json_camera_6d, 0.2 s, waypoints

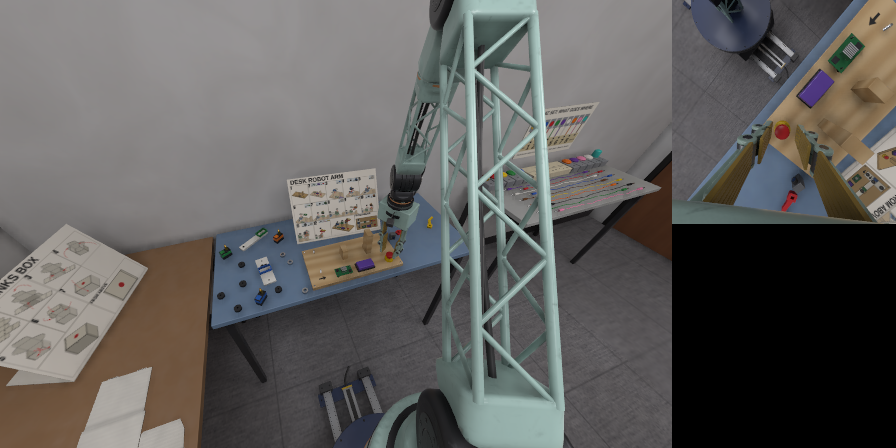R 222 105 1000, 0 75 66, -78 -42 47, 46. Base. Camera 827, 0 -75 -66
{"arm": {"position": [0.222, 0.105, 1.000], "rotation": [-0.631, 0.515, -0.580, -0.776, -0.418, 0.472], "gripper": 0.046}, "base": [0.000, 0.000, 0.000]}

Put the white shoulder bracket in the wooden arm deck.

{"arm": {"position": [0.179, 0.114, 0.975], "rotation": [-0.487, 0.580, -0.653, -0.874, -0.323, 0.364], "gripper": 0.051}, "base": [0.000, 0.000, 0.000]}
